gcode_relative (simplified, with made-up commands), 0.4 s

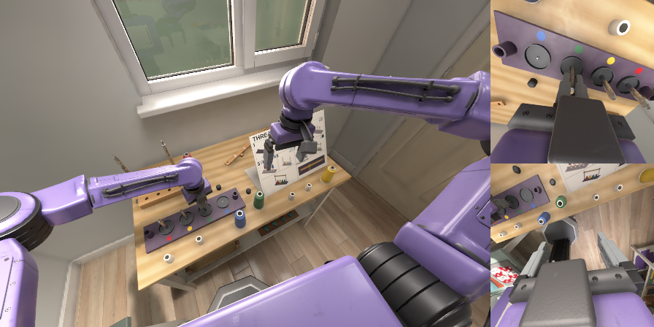R 390 -231 344, 0 0 -100, 0 -100 0, 94. L 476 42 88, 0 0 -100, -29 96 0, 11. Base. Camera 124 -25 695, 62 -20 -76, -31 -95 0

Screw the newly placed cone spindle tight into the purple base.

T2 G91 G1 X-0.3 Y-0.9 Z-0.1 A0.1 B0.0 C-46.7 S0.1
